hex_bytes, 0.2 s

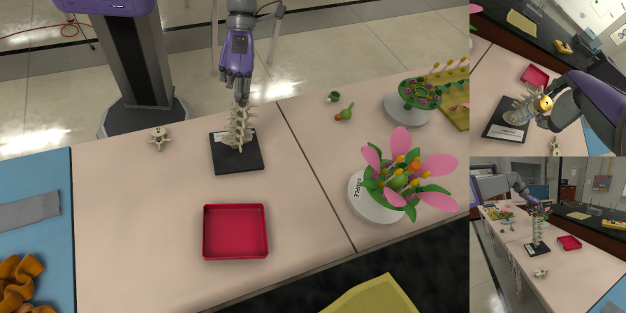R 46 485 487, 1 100 0, -7 1 -100, 44, tips 15 18 122, 23 77 123, 6 77 123, -8 31 77, -18 32 68. Base. Camera 1551, 5 86 51, 100 -6 0

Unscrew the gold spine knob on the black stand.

8018027FB801808D5986D800800800800800800800800800800800800800800800800800800
